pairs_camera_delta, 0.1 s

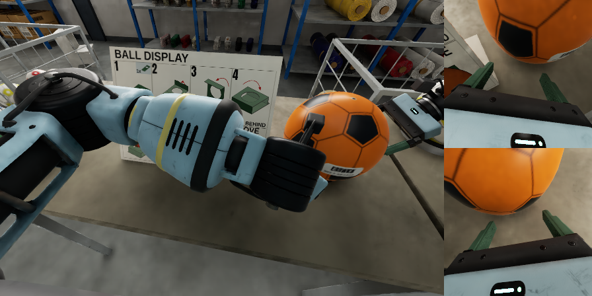R 392 -28 467, -68 47 57, -10 -82 56, 98. L 160 48 392, 41 9 91, 68 63 -37, 98. Base. Camera 1203, 0 -68 -74

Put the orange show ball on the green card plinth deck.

R: position x=-1 y=+4 z=+4 rotation rx=+0.0 ry=+0.2 rz=-0.2 | L: position x=+4 y=+2 z=+5 | base forward=+0 left=+0 turn_left=+0.0
